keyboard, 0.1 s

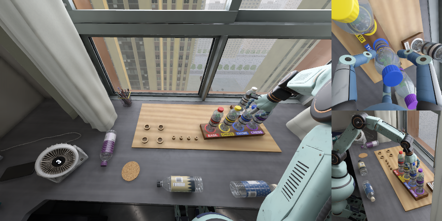R 506 499 431, -4 98 22, 83 -9 56, 55, tips 0 -35 146, 31 17 146, -31 18 146. Base. Camera 691, 0 74 67, 100 0 0

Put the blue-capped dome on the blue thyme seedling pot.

> r6 s1 z24 thumb 0 -10 0 index 8 5 0 middle -8 5 0
